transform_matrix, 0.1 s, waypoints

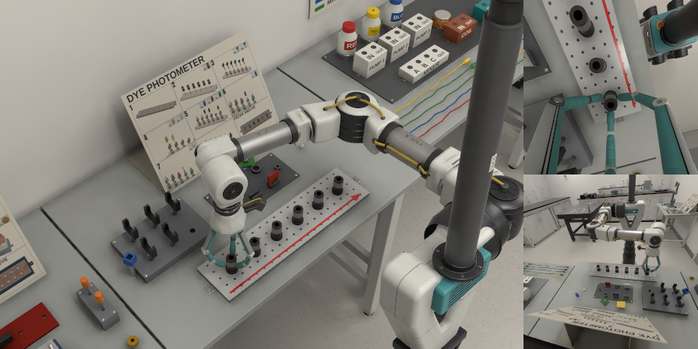R 477 157 56, -1 0 -100, -68 73 0, 32, tips 0 -23 199, 19 11 199, -19 11 199. Base. Camera -278 704 1406, 51 -43 -75, -65 -76 0
matrix: -0.733 -0.680 -0.007 0.477 -0.680 0.733 -0.003 0.157 0.007 0.003 -1.000 0.056; gripper: 0.032; thumb: 0.000 -0.023 0.199; index: 0.019 0.011 0.199; middle: -0.019 0.011 0.199
base: 0.000 0.000 0.000

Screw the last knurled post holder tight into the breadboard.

matrix: 0.050 -0.999 -0.005 0.477 -0.999 -0.050 -0.003 0.157 0.003 0.005 -1.000 0.055; gripper: 0.034; index: 0.020 0.012 0.199; middle: -0.020 0.011 0.199
